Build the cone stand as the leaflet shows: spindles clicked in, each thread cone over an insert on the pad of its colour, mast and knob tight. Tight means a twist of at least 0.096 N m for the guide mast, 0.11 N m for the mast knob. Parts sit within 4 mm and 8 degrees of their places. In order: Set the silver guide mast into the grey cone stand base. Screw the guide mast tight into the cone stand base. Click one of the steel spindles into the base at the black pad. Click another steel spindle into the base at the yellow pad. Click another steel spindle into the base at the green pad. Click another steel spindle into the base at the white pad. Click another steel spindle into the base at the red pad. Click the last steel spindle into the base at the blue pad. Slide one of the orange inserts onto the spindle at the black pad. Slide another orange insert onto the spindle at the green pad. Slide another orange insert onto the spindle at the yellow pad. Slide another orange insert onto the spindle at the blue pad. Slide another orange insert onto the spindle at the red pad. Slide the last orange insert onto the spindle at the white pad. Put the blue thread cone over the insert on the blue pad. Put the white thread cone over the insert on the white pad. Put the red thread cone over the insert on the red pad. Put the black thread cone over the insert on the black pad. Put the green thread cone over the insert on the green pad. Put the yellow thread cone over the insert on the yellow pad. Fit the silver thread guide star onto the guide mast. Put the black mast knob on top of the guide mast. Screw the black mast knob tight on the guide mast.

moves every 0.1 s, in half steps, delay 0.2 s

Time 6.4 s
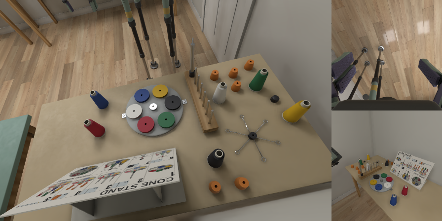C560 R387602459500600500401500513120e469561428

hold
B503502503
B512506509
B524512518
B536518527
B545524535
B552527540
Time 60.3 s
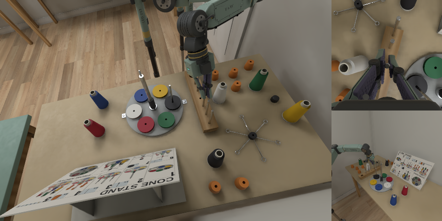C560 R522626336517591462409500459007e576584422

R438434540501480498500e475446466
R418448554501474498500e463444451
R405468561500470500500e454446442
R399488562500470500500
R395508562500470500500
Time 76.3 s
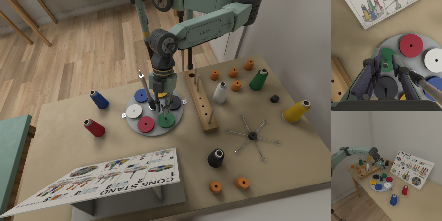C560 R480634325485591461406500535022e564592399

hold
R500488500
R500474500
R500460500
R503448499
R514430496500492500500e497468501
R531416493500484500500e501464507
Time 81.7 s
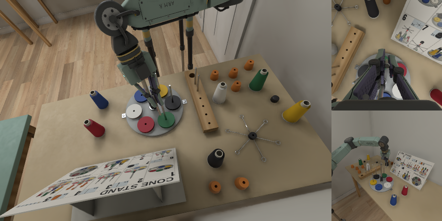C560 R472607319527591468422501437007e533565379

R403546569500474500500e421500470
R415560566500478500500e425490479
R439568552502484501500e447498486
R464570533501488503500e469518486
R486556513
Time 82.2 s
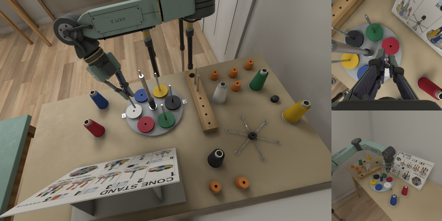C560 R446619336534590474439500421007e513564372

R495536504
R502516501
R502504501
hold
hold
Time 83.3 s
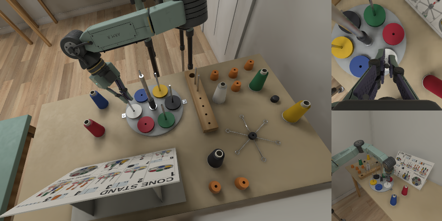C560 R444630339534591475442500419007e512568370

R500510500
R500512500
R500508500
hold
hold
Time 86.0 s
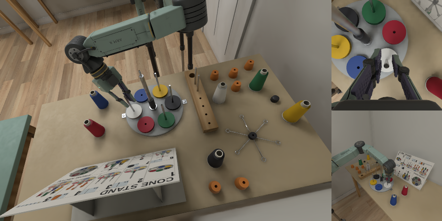C560 R444635339534591476442500419022e511570370

R500460500
R502450501500496500500
R506430510500480500500
R514412521500462500500
R529416540500442500500
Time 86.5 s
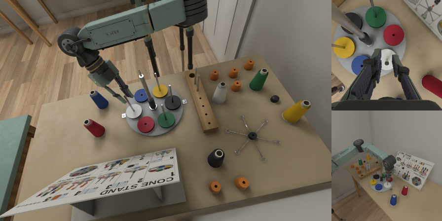C560 R444623339535591478447500415022e511564372

R545432555501428503500
R557454564501420503500
R564472563501420503500
R570486557502420501500
R576492549502418501500
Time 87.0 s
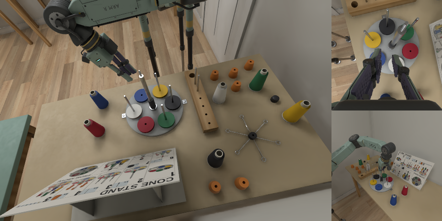C560 R456607353539592502506499400022e519555378

R583500535502418501500
R592506523502416501500
R594512511502418501500
R598514502501418498500
R599518493503420499500
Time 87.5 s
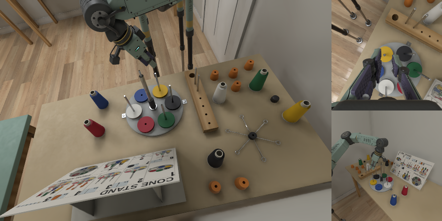C560 R478607361526592528572500431022e540552391

R599524489503418499503
R594528488503422499500e571534551
R594532488504420497500e569544550
R588532487503424499500
R583532489503428499500
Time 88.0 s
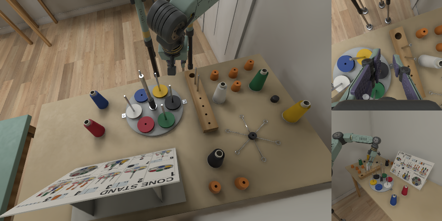C560 R503613359501591541600501497025e558558406

R564524491503446499500
R543518491500462500500
R523510494500480500500
hold
hold
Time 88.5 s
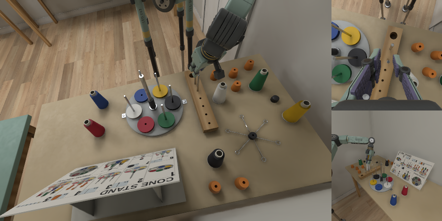C560 R518619357482590539591501541025e566561416

hold
R499522502
R499546502
R499560502
R499560502
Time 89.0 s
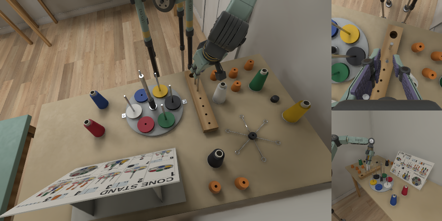C560 R518624357482590539591500541025e567563415

R499552502
R500540500
R500524500
hold
hold
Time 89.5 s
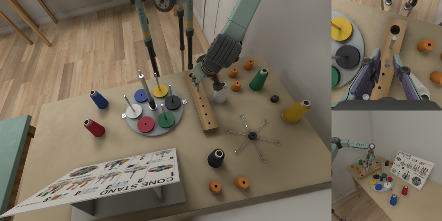C560 R518636357482590539591500541025e568568414

R500500500500500500475
hold
hold
hold
hold
hold
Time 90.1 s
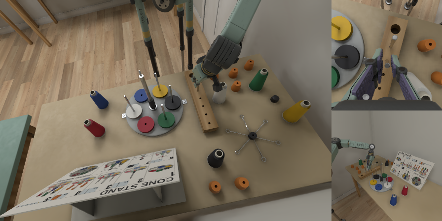C560 R518636357482590539591500541008e569569414

hold
hold
hold
hold
R500484500
R500464500
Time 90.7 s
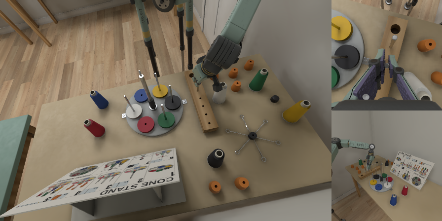C560 R518636357482590539591500541007e569569414

R500446500
R496436498
R484428487
R467422472
R441434453
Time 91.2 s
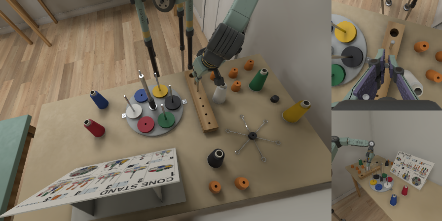C560 R518624357482591539591500541007e566562414

R419450439
R401466435
R396478436
R393492442
R389506444
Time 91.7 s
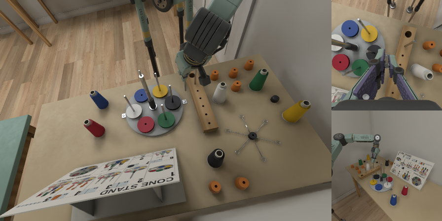C560 R499610343483590540591500541007e550558396

R392520448
R392530448
R401544448
R407558449
R436566462
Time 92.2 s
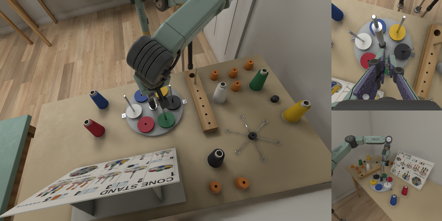C560 R470613328483590540591500541007e528564378

R464566479
R487552491
R497536496
R501518498
hold
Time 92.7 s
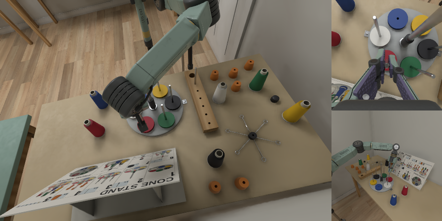C560 R458628321482590539591500541007e520572372

hold
hold
R502500501
R502502501
hold
R500504500
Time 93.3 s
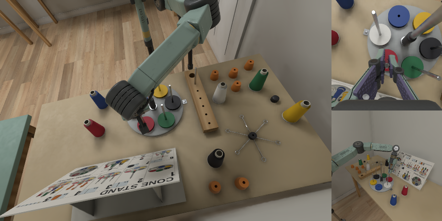C560 R458630321482590539591500541007e521573372

R500506500
R500508500
R500510500
R500512500
R500508500
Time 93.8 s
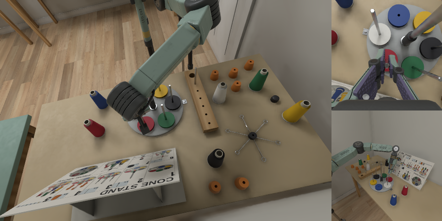C560 R458631321482590539591500541007e521574371

hold
hold
R500506500
R500514500
R500520500
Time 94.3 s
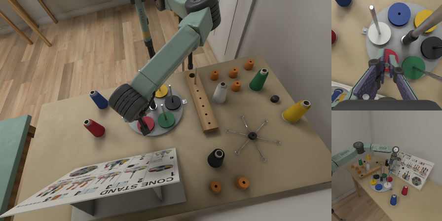C560 R458633321482590539591500541007e521574371

R500520500
R500520500
hold
hold
R500508500
R500496500
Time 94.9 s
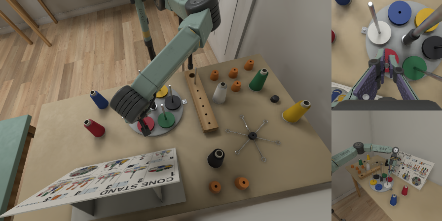C560 R458634321482590539591501541007e521575371

R500494500
hold
hold
R500494500500500500515
hold
hold
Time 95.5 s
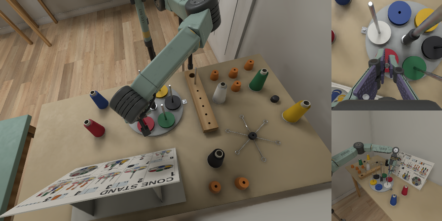C560 R458634321482590539591500541007e521575371

R500502500
hold
hold
hold
hold
R500488500
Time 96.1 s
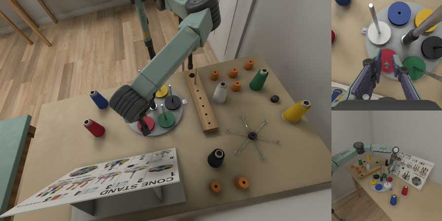C560 R458634321482590539591500541022e521575371

R500474500
R500460500
R502448501498498499500
R511426506496490498500
R526408511496482498500
R554418526498478499500
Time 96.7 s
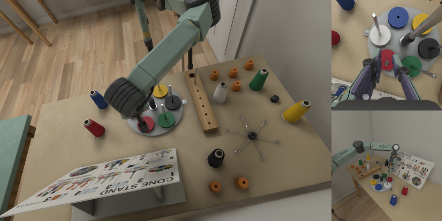C560 R458624322482591538591500542022e522568373

R581446543500476500500
R602476560502476501500e612486570
R605496571504480502500e615502578
R608512579504480502500e614504594
R605520584504480502503e611524599
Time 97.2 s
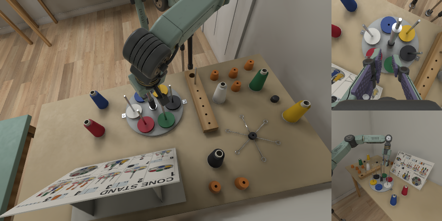C560 R477609332476592532580501560022e545560390

R601524587504478502503e602532603
R599528586504478502500e588524612
R598530588503478499500e573514620
R591530584503480499500
R571526567502484501500
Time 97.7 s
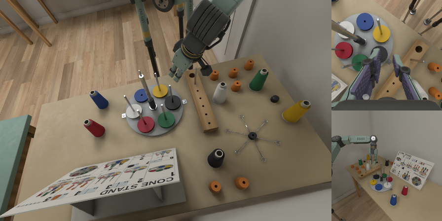C560 R503614354468591528567501574025e569565418

R547518547502488501500
R525510525
hold
R500502500
hold
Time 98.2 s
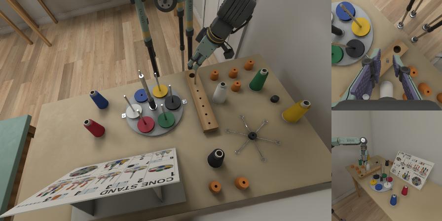C560 R517619367465591524558500581025e576567434

R500504500
R500522500
R497546501
R497560501
R500560500
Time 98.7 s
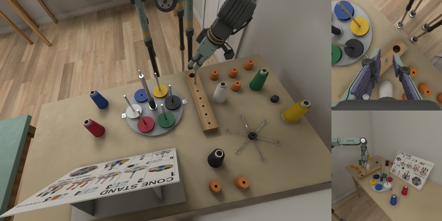C560 R517622367465590525558500581025e576569434

R500552500
R500540500
R500522500
hold
hold
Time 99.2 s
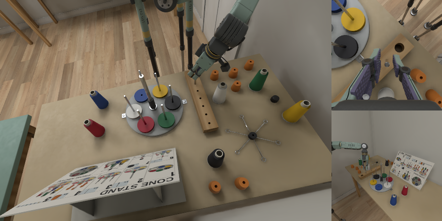C560 R517636367465590525558500581025e578574433

R500500500498500499475
hold
R500500500500500500500
hold
hold
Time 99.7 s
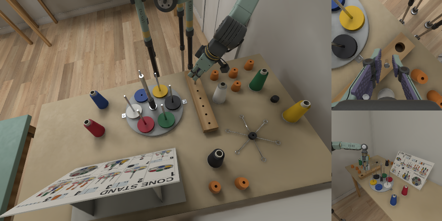C560 R517636367466591524558500581016e578574433

hold
hold
hold
hold
hold
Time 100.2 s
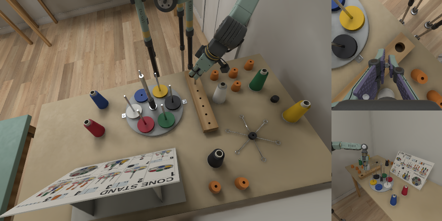C560 R517636367466591525558500581007e578574433

R500484500
R500464500
R500448500
R497436501
R482426504500494500500
R460422508500488500500
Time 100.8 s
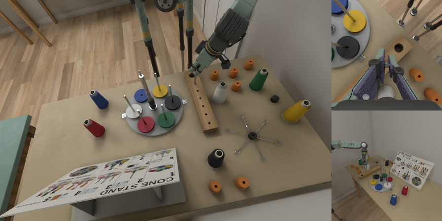C560 R517628367466591524558500581007e576570434

R427434514502482501500e492484494
R402450519502478501500e493494483
R386466519502476501500e495506470
R381476516499474502500e488496462
R376490507499474502500e484506444
